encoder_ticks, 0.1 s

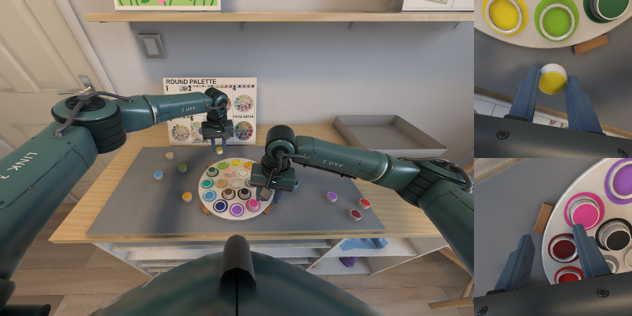R joints 69 33 -76 115 -105 99 -92, 381 -92 889, -1 1 -100, 17 99 0, 42. L joints 92 8 -105 53 -84 77 -125, 606 72 897, 9 3 -100, -18 98 1, 28. Torso joints 374. Base. Head 0 43. Camera 112 0 1307, 73 0 -68, 0 -100 0
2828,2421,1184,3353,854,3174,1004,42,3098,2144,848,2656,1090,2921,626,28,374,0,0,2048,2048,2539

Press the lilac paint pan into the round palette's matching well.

2823,2521,1199,3376,869,3159,931,42,3100,2120,850,2673,1087,2923,666,0,374,0,0,2048,2046,2539
